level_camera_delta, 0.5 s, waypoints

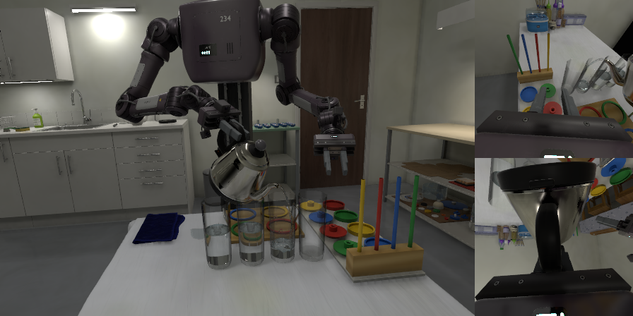R 5 101 724, 60 45 -66, 74 0 67, 18. L 258 208 732, -17 55 -82, -98 0 21, 30. Base. Camera 395, -1 22 98, 100 4 0

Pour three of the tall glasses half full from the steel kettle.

R501497500500500500483 L500500500 B500500500
